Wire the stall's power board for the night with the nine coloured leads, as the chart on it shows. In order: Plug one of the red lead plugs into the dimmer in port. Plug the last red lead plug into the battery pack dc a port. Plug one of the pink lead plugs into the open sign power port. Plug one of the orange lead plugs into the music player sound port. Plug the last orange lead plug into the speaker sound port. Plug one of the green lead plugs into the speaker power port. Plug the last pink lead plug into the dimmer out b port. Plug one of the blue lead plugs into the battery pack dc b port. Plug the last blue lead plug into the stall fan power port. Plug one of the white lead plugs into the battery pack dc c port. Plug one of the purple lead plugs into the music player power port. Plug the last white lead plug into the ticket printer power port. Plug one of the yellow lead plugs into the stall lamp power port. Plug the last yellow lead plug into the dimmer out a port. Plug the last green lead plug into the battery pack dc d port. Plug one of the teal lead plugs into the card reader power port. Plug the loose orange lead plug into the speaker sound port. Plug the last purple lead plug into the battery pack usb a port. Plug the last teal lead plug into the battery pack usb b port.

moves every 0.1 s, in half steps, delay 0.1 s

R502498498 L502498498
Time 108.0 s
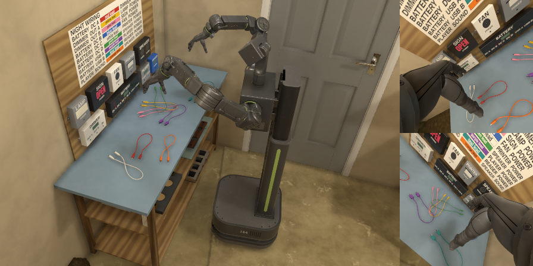C540 R509745732500600500402500519081t513490603i518589604m503590605r489590602l476588586e600718757 L456752631500600500598500481081t513510603i518411604m503410605r489410602l476412586e520714562

Lm500501500
Li498500500m500516499r500509501l500502501
Li497500500m500537488r500536496l502520506
Li496500500m501547468r502554473l505545497
Li497500500m502536463r502545457l506552473
Lm502517472r502521461l504534460
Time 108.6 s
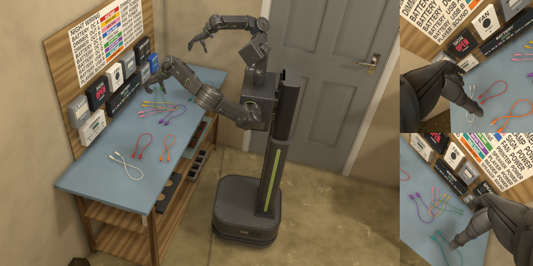C540 R509745732500600500402500519081t513490603i518589604m503590605r489590602l476588586e600718757 L456752631500600500598500481065t513510603i514411604m504454585r490457589l479445589e520714562

Li499500500m501504488
Lm500501494l500500487
Lm500500496r500500498l500499496
Rm500499500 Lr500500498
Ri498500500m500484499r500491501l500498501
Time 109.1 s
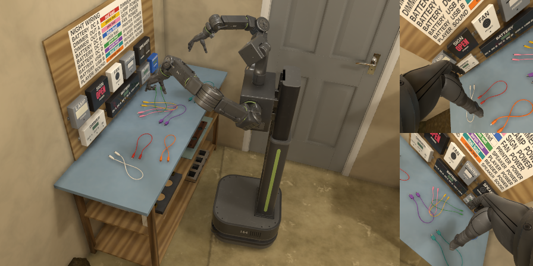C540 R509745732500600500402500519081t513490603i518589604m503590605r489590602l476588586e600718757 L456752631500600500598500481061t513511603i513411604m505463563r491467558l482467551e520714562

Ri496500500m500463488r500464495l502480506 Lr500500498
Ri496500500m501453468r502446473l505455497
Ri497500500m502464463r502456456l506448473
Rm502483472l504466460
hold
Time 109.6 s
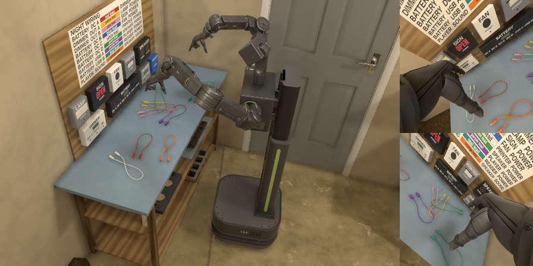C540 R509745732500600500402500519061t513490603i513589604m505539572r491534569l482536574e600718757 L456752631500600500598500481061t513511603i513411604m505463562r491467556l482467551e520714562

Rm500498494l500500487
Rm500500496r500500498l501500498
R504494499r500500498l500500498 L502494500
R504482499e498482500 L502482500e498484500
R502464500r500500498e498464500 L504464499e498464500
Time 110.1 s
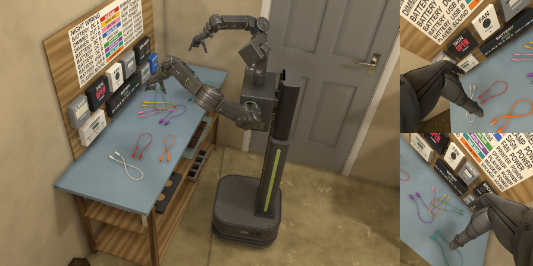C540 R509745732500600500402500519061t513489603i513589604m505537562r491533558l482532551e600718757 L456752631500600500598500481061t513511603i513411604m505463562r491467556l482467551e520714562

R502446498e498448498 L503448497e500448500
R502434498e497440497 L503434497e500444502
R503434497r500500499e497440497 L502434498e498444502
R502436498e500440498 L502436500e498444502
R502442498r500501499e498442498 L502444500e498446502
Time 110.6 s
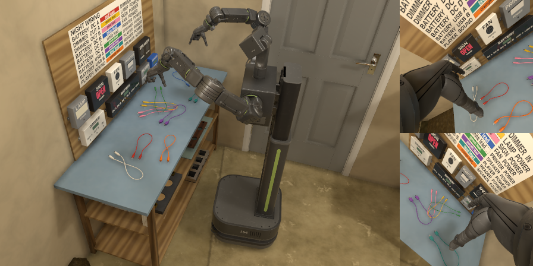C540 R509733732500600500402500519061t513489603i513589604m505537562r491533556l482532550e600708757 L456740631500600500598500481061t513511603i513411604m505463562r491467556l482467551e521704562

R502446500e498446500 L502446500e498446502
R504454499e498450502 L502454498e498448500
R504466499e499458504 L502466498e498456498
hold
hold
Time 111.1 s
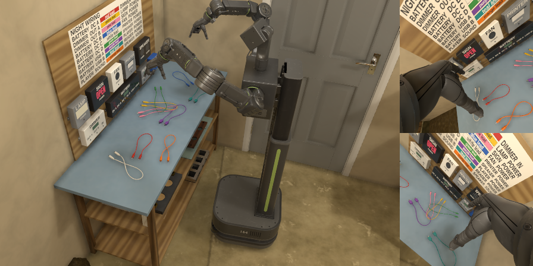C540 R509724732500600500402500519061t513489603i513589604m505537562r491534556l482532550e600697757 L456730631500600500598500481061t513511603i513411604m505463562r491467556l482467551e520693562

hold
hold
R502498498 L504498499
L505504503500504500500
L506518507498510500500e486516501
L506534515494520499500e475530499
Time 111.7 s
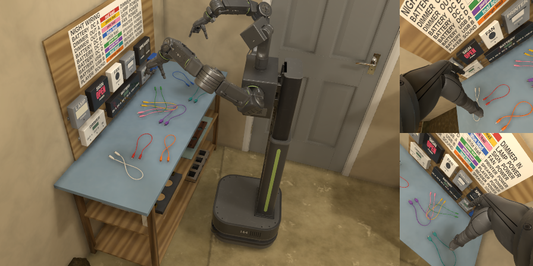C540 R509723732500600500402500519061t513489603i513589604m505537562r491534556l482532550e600696758 L456730631500600500598500480061t513511603i513411604m505463562r491467556l482467551e520692562

L507552523491528498500e465544498
L509566531489538498500e456558498
L514576536490546500500e453572492
L519584537491552504500e450588489
L521588536493556506500e451604484
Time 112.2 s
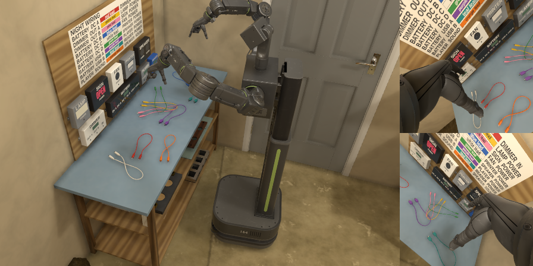C540 R509723732500600500402500519061t513489603i513589604m505537562r491534556l482532550e600696757 L457741637500600493591497460061t513511603i513411604m505463562r491467556l482467551e513701562

L524590532494558510500e455618484
L522590526497558515500e465630479
L520584518499556521500e477638472
L518578506500552527500e489644472
Re498496498 L512570491501546531500e507646466
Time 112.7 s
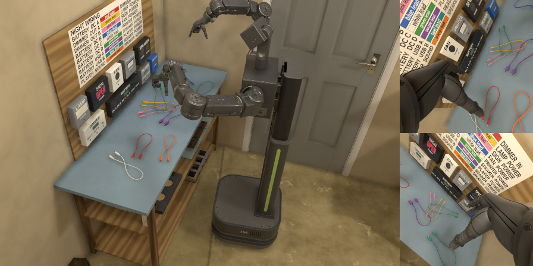C540 R509723732500600500402500519061t513489603i513589604m505537562r491534556l482532550e600696758 L461760643488599491567501426061t513511603i513411604m505463562r491467556l482467551e505725558

L509564475500540535500e522642462
L503558458496532538500e538636459
L498550445493524541500e550626458
L495544433487518544500e560612458
L495538423484512545500e568600458
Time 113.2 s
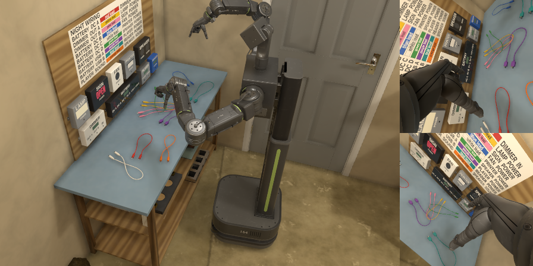C540 R509723732500600500402500519061t513489603i513589604m505537562r491534556l482532550e600696757 L462773639462592497541514410061t513511603i513411604m505463562r491467556l482467551e509754550

L497534415479506544500e573584459
L500528412474502541500e573568461
L503522413472498537500e570554464
L504514419471498533500e565542469
L506510427472498529500e557532473
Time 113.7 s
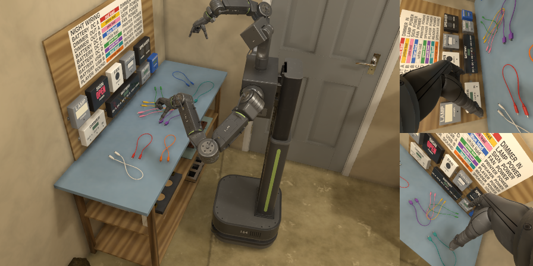C540 R509723732500600500402500519061t513489603i513589604m505537562r491534556l482532550e600696757 L460780621435575487532512406061t513511603i513411604m505463562r491467556l482467551e524772540

L506506437475498524500e547522481
L505502452480496519500e535516484
L505500466485498514500e524510490
L503500479490498509500
hold
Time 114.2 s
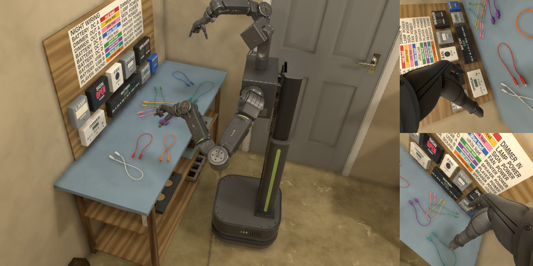C540 R509723732500600500402500519061t513489603i513589604m505537562r491534556l482532550e600696757 L460780608423559475532502405061t513511603i513411604m505463562r491467556l482467551e534776535

hold
L504498499
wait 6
L504498499
hold
hold
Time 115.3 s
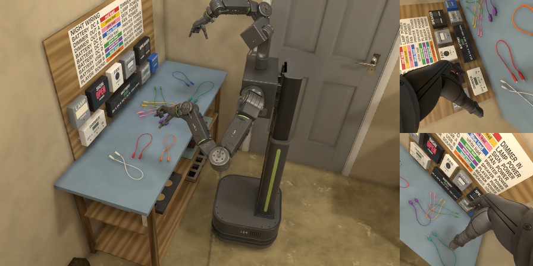C540 R509723732500600500402500519061t513489603i513589604m505537562r491534556l482532550e600696757 L460780607423557473532500405061t513511603i513411604m505463562r491467556l482467551e535777535

L502498500
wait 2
R502500498496500501500
R499506488482504502500
R496514472458508505500e504522516
R489520453426516509500e508538525
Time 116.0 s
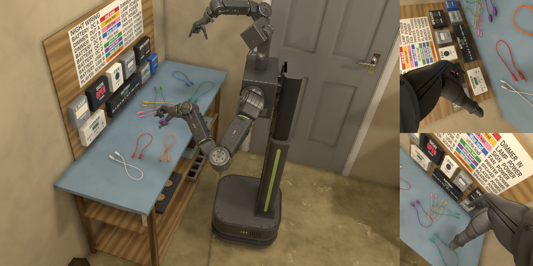C540 R509724730499600494402501520061t513489603i513589604m505537562r491534556l482532550e600696758 L460780607423557473532500405061t513511603i513411604m505463562r491467556l482467551e535776535

R484516438392526510500e512558534
R479500427358536506500e511578540
R471476429325546497500e508598545
R461450447296554485500e504616546
R450436487269560469500e498634544
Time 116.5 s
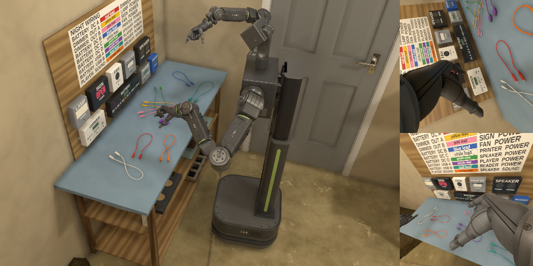C540 R503723714484556419409523533061t513489603i513589604m505537562r491534556l482532550e602708765 L460780607423557473532500405061t513511603i513411604m505463562r491467556l482467551e535776535

R437444539250562448500e490648537
R426482589236560429500
R416548618230554412500
R416626616233548401500
R427692582253544396500
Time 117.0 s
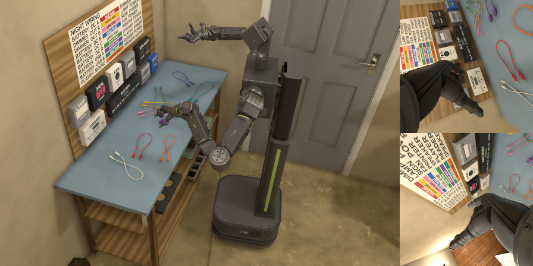C540 R487714729438428469438569463061t513489603i513589604m505537562r491534556l482532550e600738772 L460780607423557473532500405061t513511603i513411604m505463562r491467556l482467551e535776535

R448724534284542400500e448634477
R473720490322542405500e444612472
R496694458362540415500e441592468
R513662440394534424500e441576468
R522630433421528434500e446562469
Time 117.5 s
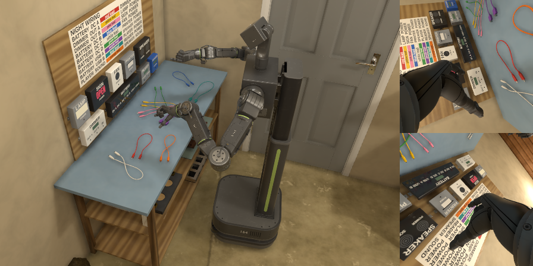C540 R477760736418509556444509417061t513489603i513589604m505537562r491534556l482532550e589766768 L460780607423557473533500405061t513511603i513411604m505463562r491467556l482467551e535776535

R527600436442522445500e453548472
R526574445459516456500
R522548460472510469500
R513524476
R508510490494502491500
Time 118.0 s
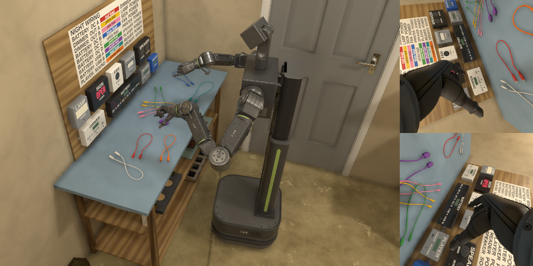C540 R482780725437555554435500424061t513489603i513589604m505537562r491534556l482532550e580777762 L460780607423557473533500405061t513511603i513411604m505463562r491467556l482467551e535776535

hold
hold
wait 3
R502496500
R504496499
hold
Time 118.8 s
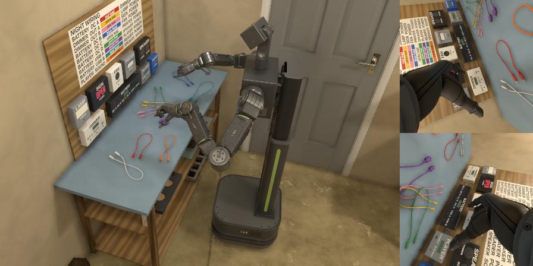C540 R483780724439558554434500425061t513489603i513589604m505537562r491534556l482532550e579777762 L460780607423557473532500405061t513511603i513411604m505463562r491467556l482467551e535776535

hold
hold
R502504500495504503500t500503501i500497501
R502510498487506507500t500508501i500492501
R503520493474512512500t500511497i500489496
R503528493462518513500t500511493i500487490
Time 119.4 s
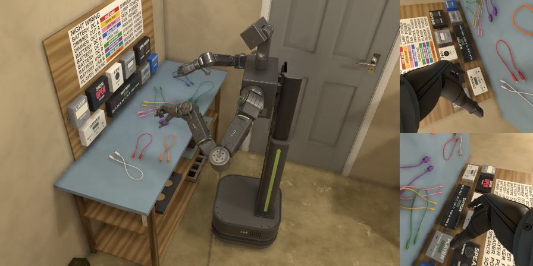C540 R483781724439558553433497426056t513492604i513585605m505537562r491534556l482532550e580778761 L460780607423557473532500405061t513511603i513411604m505463562r491467556l482467551e535776535

R505538497449526510500t500511488i500489487
R509544502439532504500t500510489i500490491
R512546509435536492500t501512492i501490495
R514542517432538483500t501511497i501490499
R513536522434540472500t501509499i501490500
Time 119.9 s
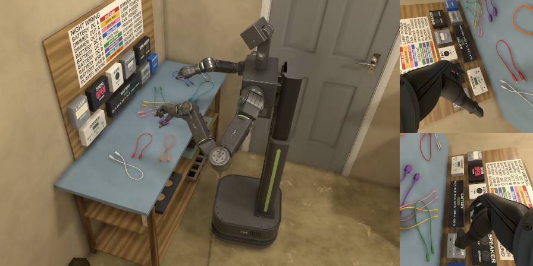C540 R484789723444573540422470446028t513511592i513566592m505537562r491534556l482532550e586788755 L460780607423558473532500405061t513511603i513411604m505463562r491467556l482467551e535776535

R509528523439542467500t501509500i501495500
R506520519443544464500t500503500i500499500e467506491
R504516516449546465500t500502498i501494497m500500499r500500499l501501499e461484509
R501512512454548468500t499495500i500498500m499500500r500499500e459470520
R498508509459548472500t500501500m500500501e462464521
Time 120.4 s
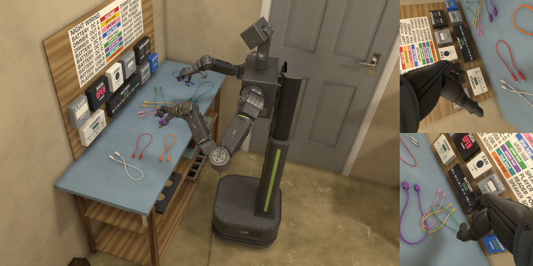C540 R487797726472595514404474487013t514521591i514557591m505537562r491534555l482533550e583791752 L460780607423558473532500405061t513511603i513411604m505463562r491467556l482467551e535776535

R497504507464546477500t501505499i501496499m500500499r500500499e467468518
R499502504469540482500t502516494i503487493m500500498r500500498l500500498e473472514
R500502502479530488500t501502500i500501500m500500501r500501500l500499501e480476513
R500500502486520493500t500498501m500500501r500500501e487478513
R502500500493512495500l500500501
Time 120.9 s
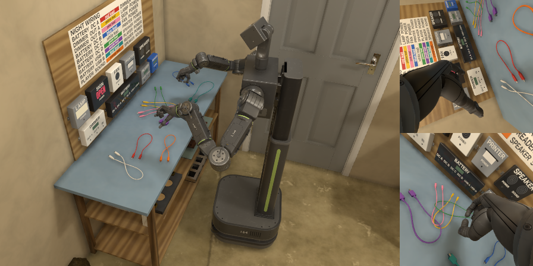C540 R486798727489599494403490523000t515530587i517547587m505536561r492534554l482533549e577785756 L460780607423557473532500405061t513511603i513411604m505463562r491467556l482467551e535776535

hold
R502498500
hold
hold
B501502504
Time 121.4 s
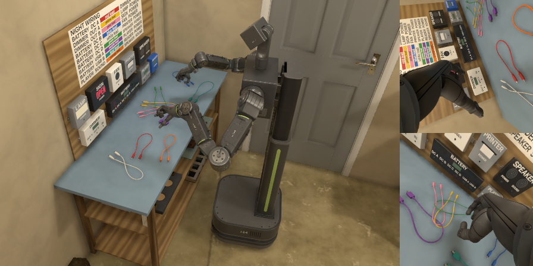C540 R486798727491599492404493528009t515524590i515555591m505536562r492534555l482533550e576783757 L460780607423557473532500405061t513511603i513411604m505463562r491467556l482467551e535776535

B505506517
B509513534
B513520549
B516524559
B518526564
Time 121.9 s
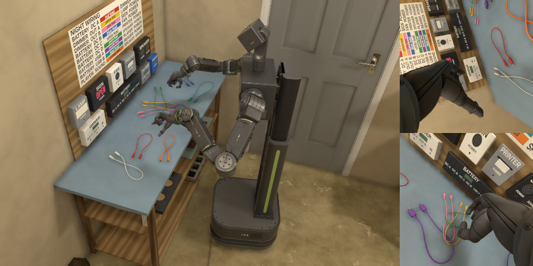C540 R472799708492599490402493517010t515524590i515555591m505536562r492534555l482533550e561783750 L459780586426557464543500410061t513511603i513411604m505463562r491467556l482467551e541776525

B517525563
B515522556
B512518544
B508512529
B503505514
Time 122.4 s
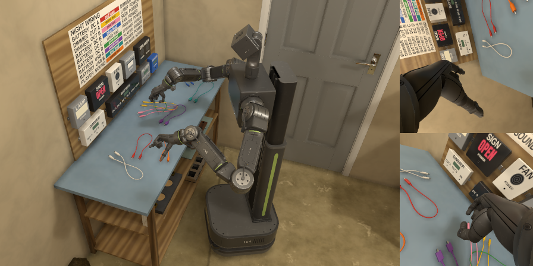C540 R451798670494599489400493497010t515524590i515555591m505536562r492534555l482533550e528783729 L464780547435558451560500420061t513511603i513411604m505463562r491467556l482467551e557776504

B504503513
B511507526
B518512543
B523516555
B526519562
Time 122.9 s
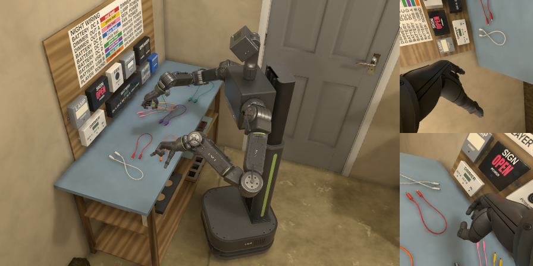C540 R442798651495599488401493486010t515524590i515555591m505536562r492534555l482533550e514783717 L468780531441557443569500427061t513511603i513411604m505463562r491467556l482467551e564777497

B526519564
B523517559
B519514548
B513509532
B506504514
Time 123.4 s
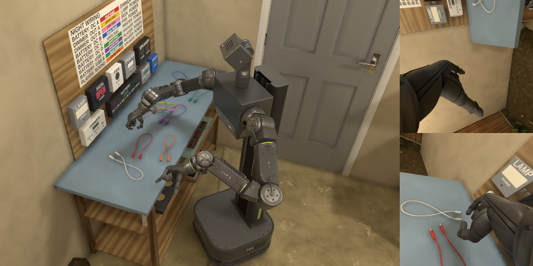C540 R429798608497599488406493466010t515524590i515555591m505536562r492534555l482533550e484783688 L479780496454558433582500443061t513511603i513411604m505463562r491467556l482467551e581776483

hold
hold
hold
hold
hold
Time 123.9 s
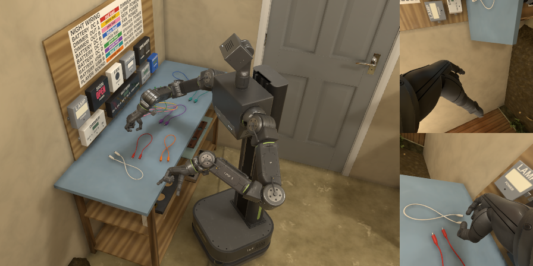C540 R428798606497599488407493465010t515524590i515555591m505536562r492534555l482533550e481783684 L480780494454557432583500444061t513511603i513411604m505463562r491467556l482467551e583776482

hold
hold
hold
hold
hold
R502502502497506497500e497492505
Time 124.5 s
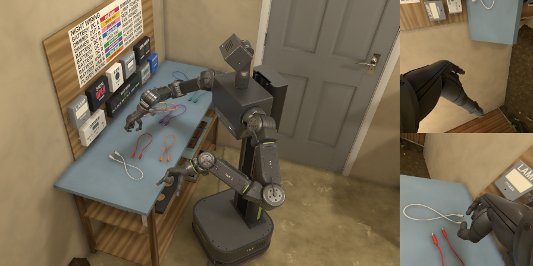C540 R428798606497599488407493465010t515524590i515555591m505536562r492534555l482533550e481783684 L480780494454557432583500444061t513511603i513411604m505463562r491467556l482467551e583776482

R505510503492516494500e498488509
R508526506485530487500e502486516
R512546509479544480500e507486523
R516572515475550479500e513484532
R518594516473550482500e524494532
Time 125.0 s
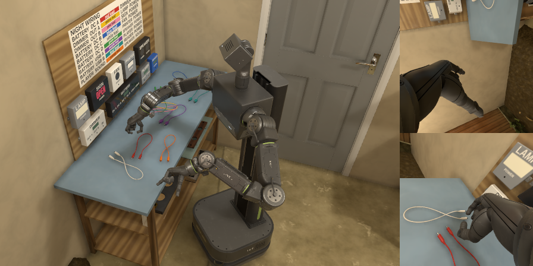C540 R429804607502598479401499483010t515524590i515555591m505536562r492534555l482533550e482781687 L480780494454557432583500444061t513511603i513411604m505463562r491467556l482467551e583776482

R519604518477540489500e533510527
R518606516483528496500
R517596512488516501500
R514582509491506504500
R510562508495502505500e531528501
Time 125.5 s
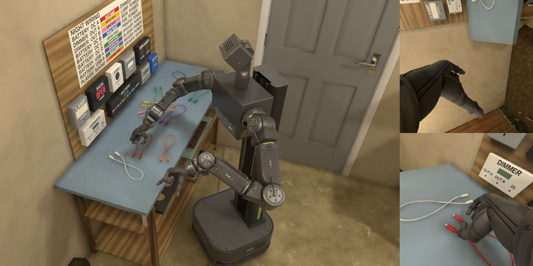C540 R433825609501593464400504506010t515524590i515556591m505536562r492534555l482533550e488783692 L480780494454557432583500444061t513511603i513411604m505463562r491467556l482467551e583776482

R508542506e524522499
R505522503
hold
hold
R502500502
